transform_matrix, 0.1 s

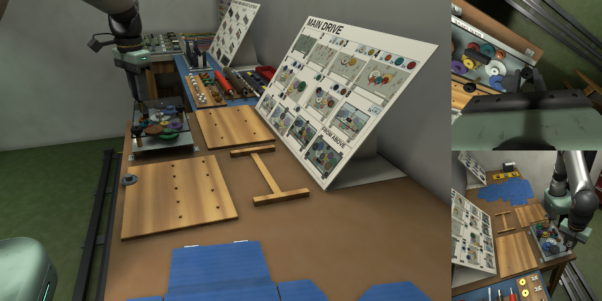R 298 588 87, 0 0 -100, -57 82 0, 25. Base. Camera 365 -202 362, 19 83 -53, 97 -23 -2
matrix: -0.820 -0.572 -0.002 0.298 -0.572 0.820 0.003 0.588 0.000 0.004 -1.000 0.087; gripper: 0.025
base: 0.000 0.000 0.000

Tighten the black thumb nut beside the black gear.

matrix: -0.820 -0.572 -0.002 0.299 -0.572 0.820 0.003 0.587 0.000 0.004 -1.000 0.087; gripper: 0.021
